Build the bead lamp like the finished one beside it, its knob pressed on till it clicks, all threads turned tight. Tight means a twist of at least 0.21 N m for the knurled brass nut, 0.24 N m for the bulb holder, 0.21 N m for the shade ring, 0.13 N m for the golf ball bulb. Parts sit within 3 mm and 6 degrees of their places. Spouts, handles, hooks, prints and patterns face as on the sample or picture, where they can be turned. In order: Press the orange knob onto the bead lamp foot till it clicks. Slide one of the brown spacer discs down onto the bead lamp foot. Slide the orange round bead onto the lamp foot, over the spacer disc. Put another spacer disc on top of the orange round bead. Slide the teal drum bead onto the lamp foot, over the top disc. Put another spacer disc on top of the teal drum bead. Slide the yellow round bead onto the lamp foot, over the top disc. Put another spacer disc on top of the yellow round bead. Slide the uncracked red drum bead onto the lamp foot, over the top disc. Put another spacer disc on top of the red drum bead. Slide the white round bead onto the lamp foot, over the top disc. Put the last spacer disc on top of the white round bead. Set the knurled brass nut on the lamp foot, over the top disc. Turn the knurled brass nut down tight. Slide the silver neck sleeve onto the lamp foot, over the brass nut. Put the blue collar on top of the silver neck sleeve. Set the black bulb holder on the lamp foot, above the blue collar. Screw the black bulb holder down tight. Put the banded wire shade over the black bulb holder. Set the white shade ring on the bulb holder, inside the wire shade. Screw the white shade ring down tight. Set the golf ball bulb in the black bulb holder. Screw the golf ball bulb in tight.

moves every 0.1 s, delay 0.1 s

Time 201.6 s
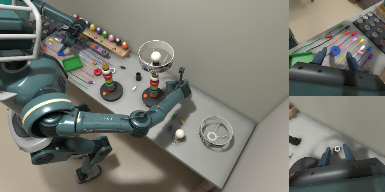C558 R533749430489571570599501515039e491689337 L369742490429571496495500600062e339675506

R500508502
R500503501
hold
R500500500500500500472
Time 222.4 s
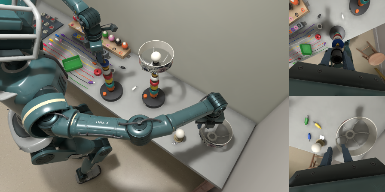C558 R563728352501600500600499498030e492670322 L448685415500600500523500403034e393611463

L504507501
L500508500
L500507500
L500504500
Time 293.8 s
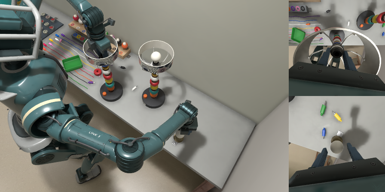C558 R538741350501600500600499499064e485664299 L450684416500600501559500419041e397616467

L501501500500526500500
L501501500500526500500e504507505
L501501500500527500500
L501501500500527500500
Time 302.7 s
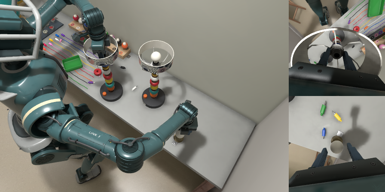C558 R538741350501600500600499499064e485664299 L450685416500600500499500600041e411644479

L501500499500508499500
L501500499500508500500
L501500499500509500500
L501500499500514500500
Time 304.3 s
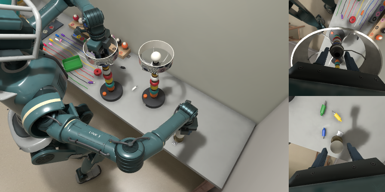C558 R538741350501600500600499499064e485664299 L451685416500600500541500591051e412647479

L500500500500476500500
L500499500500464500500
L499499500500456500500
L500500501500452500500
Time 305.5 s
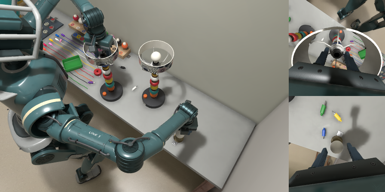C558 R538741350501600500600499499064e485664299 L450685416500600501404500527051e407634477

L500500500
hold
L500500500500501500480
hold
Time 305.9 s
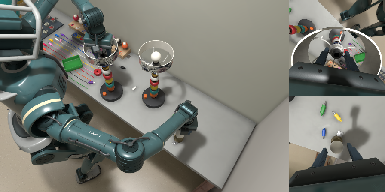C558 R538741350501600500600499499064e485664299 L450684416500600500401500517051e406633477

hold
hold
hold
hold
L500500500501506500509
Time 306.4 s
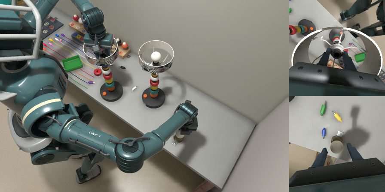C558 R538741350501600500600499499064e485664299 L450685416500600500401500517040e406634477

L500500500501512500500
L500500500500518500500
L500500500500523500500
L500500500500525500509
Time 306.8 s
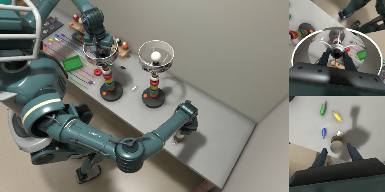C558 R538741350501600500600499499064e485664299 L450685416500600501404500528041e407635477

L500500500500492500500
hold
hold
hold
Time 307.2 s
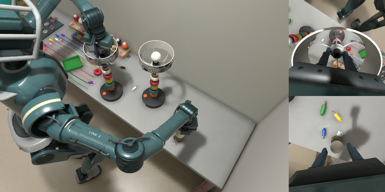C558 R538741350501600500600499499064e485664299 L450685416500600500406500534041e407636477

hold
L500500500500499500490
hold
hold
L500501500
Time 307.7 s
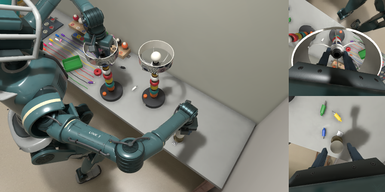C558 R538741350501600500600499499064e485664299 L450685416500600500406500533040e407636477

L500508500
L500514500500500500500
L500516500500501500500
L500516500500502500500
L500516500500503500500
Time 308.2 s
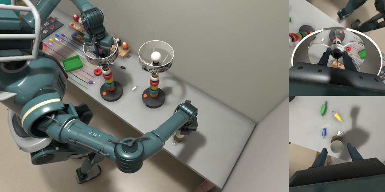C558 R538741350501600500600499499064e485664299 L450685416501600500406500533040e407636477

L500516500500504500500
L500516500500504500500
L500516500500504500500
L500516500500504500500
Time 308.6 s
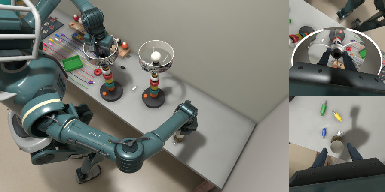C558 R538741350501600500600499499064e485664299 L450685416501600500407500536040e407636477

L500516500500504500500
L500516500500504500500
L500516500500504500500
hold
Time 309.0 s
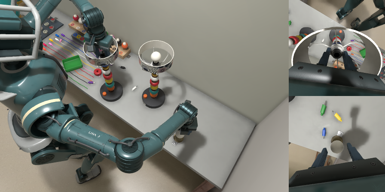C558 R538741350501600500600499499064e485664299 L450685416501600500408500539040e408636478

hold
L500516500500503500500
hold
L500516500500504500500
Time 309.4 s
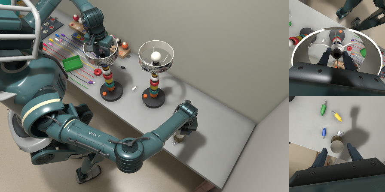C558 R538741350501600500600499499064e485664299 L450685416501600500409500540040e408637478

L500516500500504500500
L500516500500504500500
L500516500500504500500
L500516500500504500500
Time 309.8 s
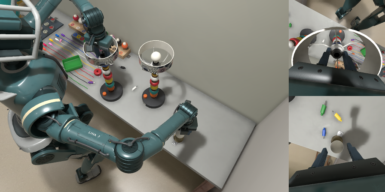C558 R538741350501600500600499499064e485664299 L450685416501600501410500543040e408637478

L500516500500504500500
L500516500500504500500
L500516500500504500500
hold
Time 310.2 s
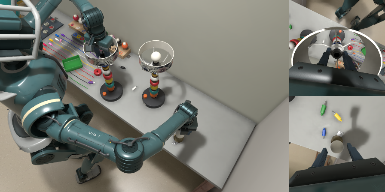C558 R538741350501600500600499499064e485664299 L450685416501600501411500546040e408637478

L500516500500503500500e501503501
hold
hold
L500516500500503501500
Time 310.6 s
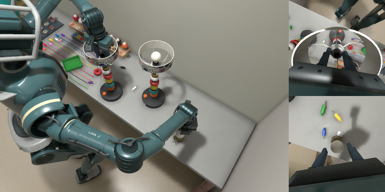C558 R538741350501600500600499499064e485664299 L450685416501600501412500547040e407636478

hold
L500516500500504500500
hold
L500516500500504501500
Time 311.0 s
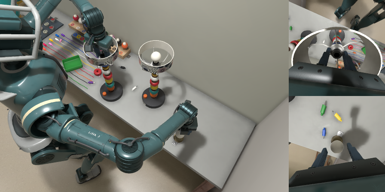C558 R538741350501600500600499499064e485664299 L450685416501600501413500549040e408636478

L500516500500504501500
hold
hold
L500516500500503501500
L500516500500504501500
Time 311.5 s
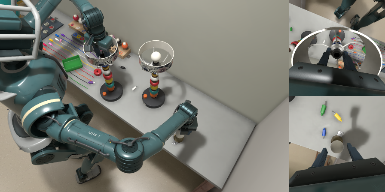C558 R538741350501600500600499499064e485664299 L450685416501600501414500550040e408637478

hold
L500516500500504501500
hold
hold
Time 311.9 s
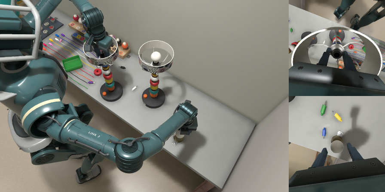C558 R538741350501600500600499499064e485664299 L450685416501600501415500552040e408637478

hold
L500516500500503501500
L500516500500504501500
hold
hold
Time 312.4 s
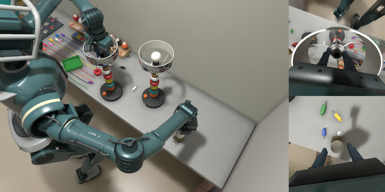C558 R538741350501600500600499499064e485664299 L450685416501600501416500554040e408637478

L500508500
L500502500500503501515
L500500500
hold
hold
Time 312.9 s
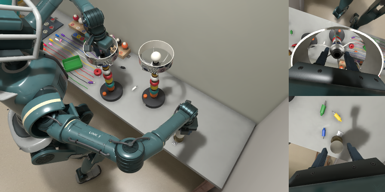C558 R538741350501600500600499499064e485664299 L451685416500600501417500556054e408637478

hold
hold
R500505500
R500509500
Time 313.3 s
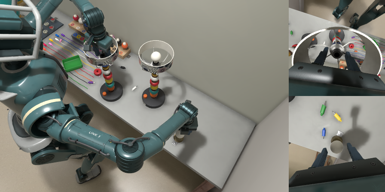C558 R538741350501600500600499499064e485664299 L451684416500600501417500556055e408637478

R500511500
R500509499
hold
R500502500
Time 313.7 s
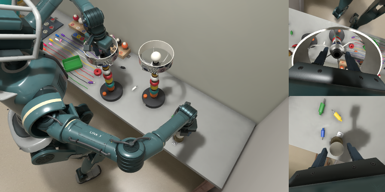C558 R538744350501600500600499499064e486665300 L451684416500600501417500556055e408637478

R500501500500500500474
hold
hold
hold
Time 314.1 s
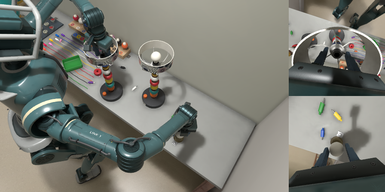C558 R538745350501600500600499499048e486665300 L451684416500600501417500556055e408637478

hold
hold
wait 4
R500488500 L500488500
R500475501 L500474500
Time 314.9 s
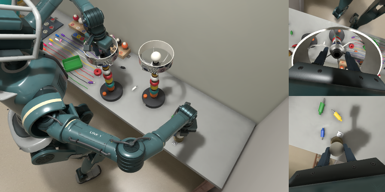C558 R538744350501600500600499499041e486665300 L450684416500600501417499556055e408637478

R497460502501497500500 L499459500
R494452503501494500500 L499451500500499500500
R490447506502489500500 L499449502499498500500e487472488
R487448508502485501500 L497454504498495501500e482471489
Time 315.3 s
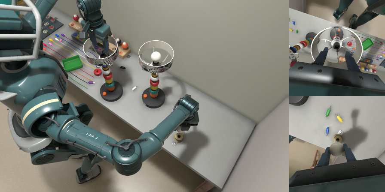C558 R537727351502600501600498505041e484661297 L450667416500600500417500555055e406631475

R484450510503482501500 L494468510497489502500e482481499
R483453510503481501500 L493483515495484502500
R482454511503481501500 L492494518494482502500
R481456513502481501500e496485501 L491500517494482502500
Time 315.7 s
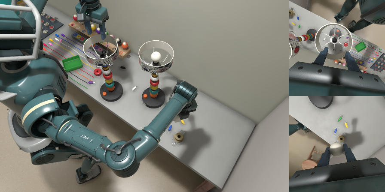C558 R530706354500600505595498530041e481656294 L448655421498600494408501540055e399623474

R478457514502481501500e498485504 L491503516494481503500
R476459515502481502500e498485505 L492504517493481502500
R474461516501481502500e499485507 L492504517493481501500
R472462518501481501500e499484509 L492503517493482501500
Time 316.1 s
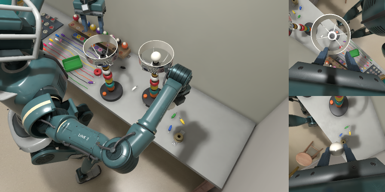C558 R521688360497600507584499555041e480650295 L444656428498599484401501514055e392626482

R469463520501481500500 L492503517493481500500
R467466521500481500500 L493504517494481500500
R465467523499481500500 L493504517494481499500
R464469524499481500500 L493503517493482499500
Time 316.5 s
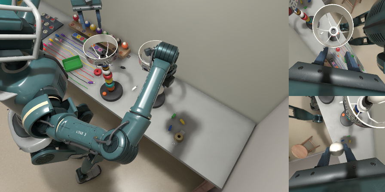C558 R507673368495600506565499576041e479643299 L441657435504597475401500486055e383629490

R462471525499481500500 L493503517493482498500
R460473526499481499500e497479520 L493503517494482498500
R459475528499482499500e496477523 L493503518494482498500
R460476530500482499500e493474525 L494503518494481497500
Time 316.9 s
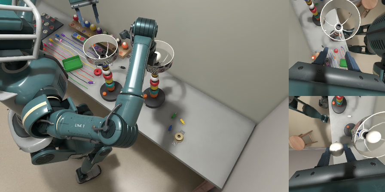C558 R491662379495600502542500591041e479635307 L438658442514594468408501461055e372634497

R460478532500481498500e489472527 L494503518494481496500
R461480534500481498500e489474530 L494503518495482496500
R462483536500481498500e491479535 L494503519495482496500
R464486538500481498500e492483538 L494503520495481496500
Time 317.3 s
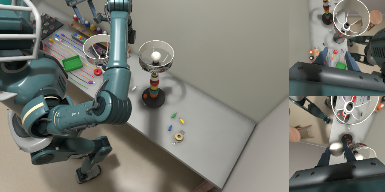C558 R474653392497600500516500599041e475624318 L436660450528590466422501437055e360639501

R466490541500481498500e491486542 L494503520495481496500
R468495543500481498500e491489544 L494502519496482495500
R470504544500482499500e491494543 L494503520496482495500
R474514540501484499500e494499538 L494503520496481494500
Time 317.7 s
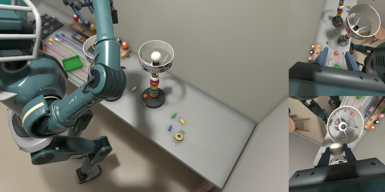C558 R460650409500600499488501599041e471618336 L433661458543585470442501419055e348644503

R485530525501490499500e502506521 L494502520497481494500
R495542509 L494502520498482494500
R500539500 L494503520498482494500
R501527499 L494503520498481494500
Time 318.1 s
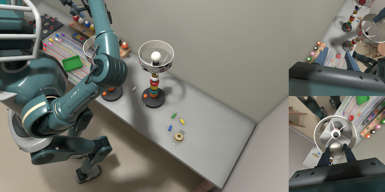C558 R454661418501600500476501597041e472620346 L431662466556580478463501407055e338651503

R500514500 L493502521498481493500
L493502521499482493500
L494502520500483494500
L495502516500486496500
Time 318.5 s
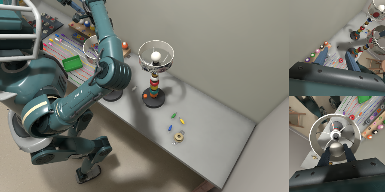C558 R454668418501600500476500597041e474622345 L428663475568573495492500400055e329658502

L497501509500492498500
L499500504500497499500
hold
hold
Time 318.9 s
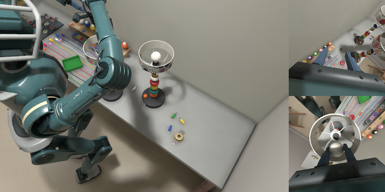C558 R454668418501600500476500597041e474622345 L427663479571570502502500400055e326661502

R492501498
R485502497
R486505497
R493508498
R498509500
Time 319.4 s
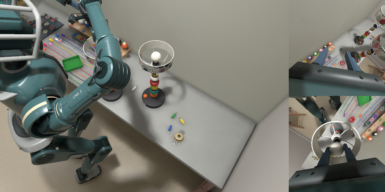C558 R450669417501600500476500597041e474622345 L427663479571570502502500400055e326661502

R500508500
R500505500
hold
hold
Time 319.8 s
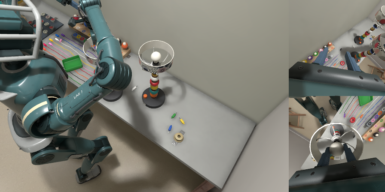C558 R449672417501600500476500597041e474623345 L427663479571571502502500400055e326661502

R500502500
R500503500e498498500
hold
hold
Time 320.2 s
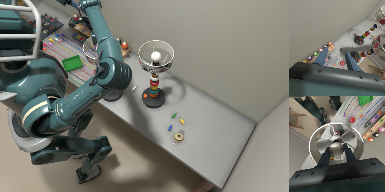C558 R449673417501600501476500597042e474623345 L427663479571571502502500400055e326661502

hold
R500502500499513500490
R500502500500527500500
R500502500500541500500e490487496
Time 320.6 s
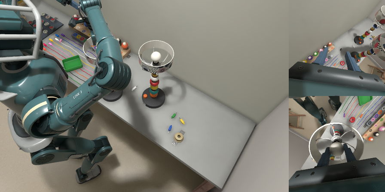C558 R449673417501600500482500598041e474622345 L427663479571571502502500400055e326661502

R500501500500549500500 L500501500
R500501500500553500500
R500501500500554500500e483484496
R500501500500554500500
